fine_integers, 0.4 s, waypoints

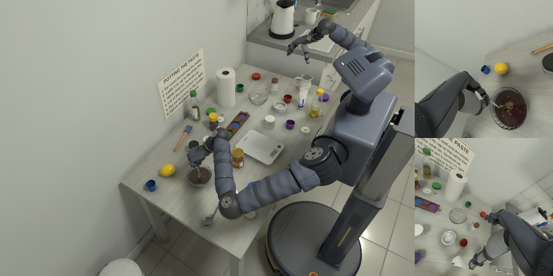R 440 -440 1108, 0 0 -100, 98 -21 0, 96, tips 15 -12 123, 21 106 124, 4 106 125, -13 107 122, -28 104 102. L 574 288 891, 3 11 -99, -78 -61 -9, 0, tips 15 -39 123, 17 -50 125, 7 -45 63, -10 -43 56, -22 -42 51. Base. Camera -18 872 1957, 45 -51 -73, -80 -59 -7
43999,-43976,110789,-24388,-19755,-3,9600,1497,-1208,12305,2109,10568,12423,396,10635,12531,-1254,10673,12161,-2815,10439,10221,57427,28846,89061,-27243,13207,388,0,1523,-3944,12316,1692,-4996,12463,653,-4492,6290,-983,-4302,5609,-2227,-4152,5075,0,0,0

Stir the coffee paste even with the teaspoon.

43996,-43953,110800,-24390,-19757,-1,9600,1492,-1200,12307,2112,10562,12425,393,10631,12533,-1256,10666,12164,-2816,10434,10224,60676,29443,89602,-26835,13051,-849,0,2173,-6934,10720,2291,-2200,10850,650,-4466,6283,-990,-4314,5600,-2201,-4154,5065,0,0,0
